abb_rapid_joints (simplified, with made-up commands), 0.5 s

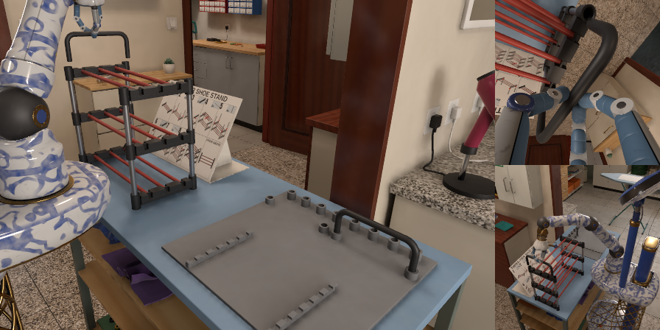R joints -37 33 27 49 -8 86 -32, 404 463 1260, 4 27 -96, 1 96 27, 9, tips 0 -20 146, 5 7 143, -7 7 143. Torso joints 580. Base. Camera -97 -881 1366, 61 68 -40, 75 -66 2
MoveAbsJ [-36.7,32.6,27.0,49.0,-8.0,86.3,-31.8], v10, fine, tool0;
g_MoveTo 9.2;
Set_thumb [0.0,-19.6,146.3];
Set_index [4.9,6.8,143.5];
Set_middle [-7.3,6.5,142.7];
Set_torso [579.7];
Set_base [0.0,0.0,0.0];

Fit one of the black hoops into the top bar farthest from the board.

MoveAbsJ [-36.3,32.2,27.6,50.2,-7.5,85.4,-33.0], v10, fine, tool0;
g_MoveTo 0.0;
Set_thumb [0.0,-5.6,139.8];
Set_index [-5.2,-3.0,135.6];
Set_middle [0.8,-1.0,136.8];
